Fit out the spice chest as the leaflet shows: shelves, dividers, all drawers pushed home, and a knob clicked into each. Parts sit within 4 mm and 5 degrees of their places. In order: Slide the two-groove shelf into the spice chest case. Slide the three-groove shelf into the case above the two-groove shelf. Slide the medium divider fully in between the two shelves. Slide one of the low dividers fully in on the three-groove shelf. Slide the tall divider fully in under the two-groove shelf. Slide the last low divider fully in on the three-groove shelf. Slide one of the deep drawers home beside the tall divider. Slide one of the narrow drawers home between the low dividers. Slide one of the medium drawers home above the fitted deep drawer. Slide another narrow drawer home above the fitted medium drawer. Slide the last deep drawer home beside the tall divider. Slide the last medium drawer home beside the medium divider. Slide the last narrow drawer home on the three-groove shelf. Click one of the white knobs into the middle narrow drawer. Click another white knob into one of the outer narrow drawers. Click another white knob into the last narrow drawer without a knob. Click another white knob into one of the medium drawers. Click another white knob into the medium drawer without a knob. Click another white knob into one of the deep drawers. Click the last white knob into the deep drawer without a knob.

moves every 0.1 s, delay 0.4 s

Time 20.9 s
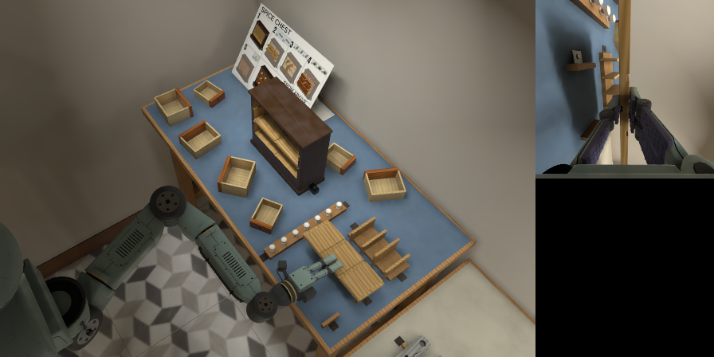C555 R545809391580517557514402510012e435774415

R460483550503499496500e439488513
R460483550503500497500e439490508
R462484548502500497500e440492504
R462484549502499497500e440495501
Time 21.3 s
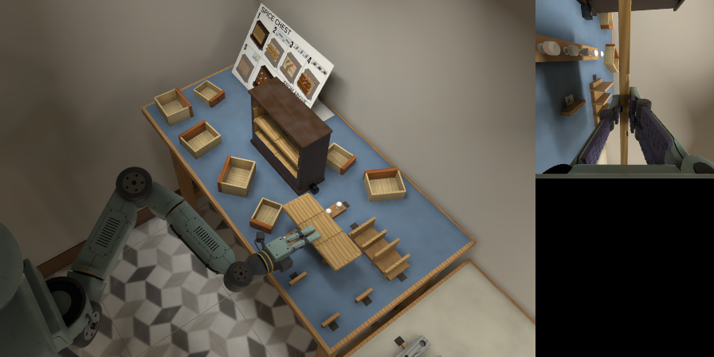C555 R532801408581514557511401508012e413766426

R462485550502499497500e443497497
R465487549502500497500e448499494
R467490550502500498500e453504493
R472493548e463506493
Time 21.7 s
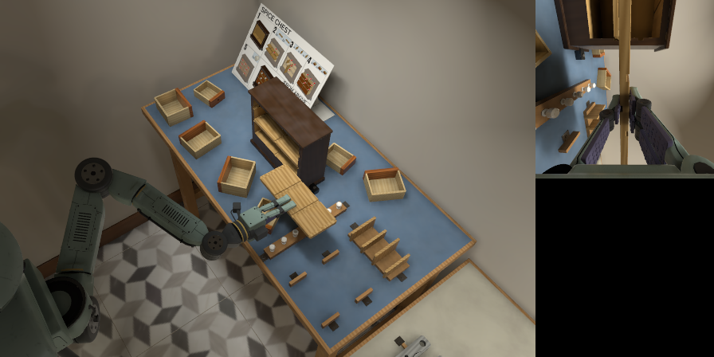C555 R513794432582507557506400504012e387762430

R475495548501499499500e470508494
R479497545e478511496
R480498545e482512497
R483499540500500499500e487511498
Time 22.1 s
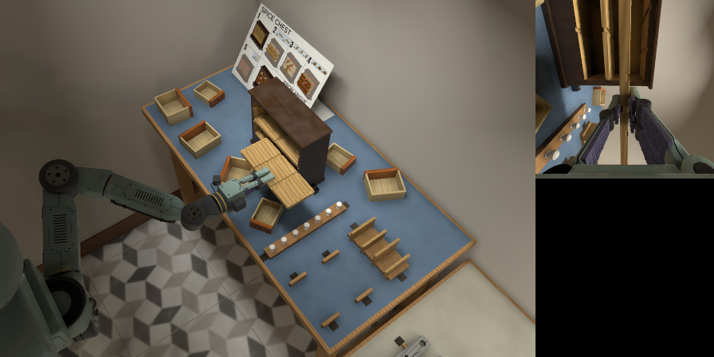C555 R498789453582504557503400502012e364761428

R486499532e489509498
R492500519
hold
R500499500
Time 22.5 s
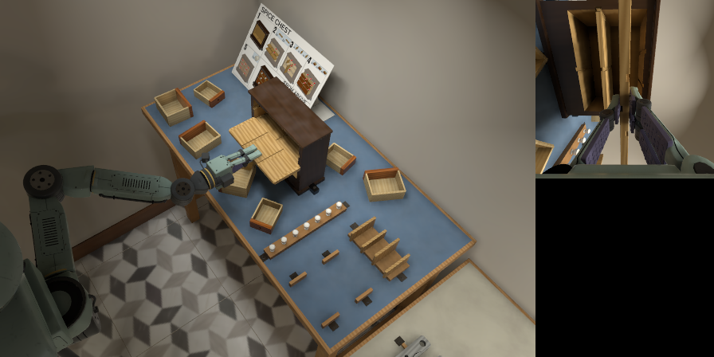C555 R491788470582503558503400501012e353765425

hold
hold
hold
hold
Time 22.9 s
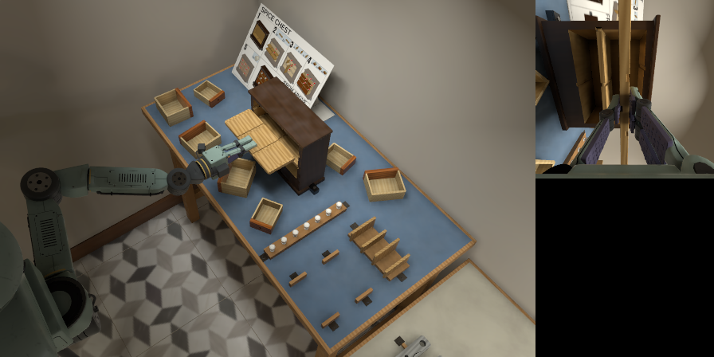C555 R487788479582502557502400501012e350767425

R502499501
R506499503501499499500
R508499505
R508500505
R507499506
R508499505
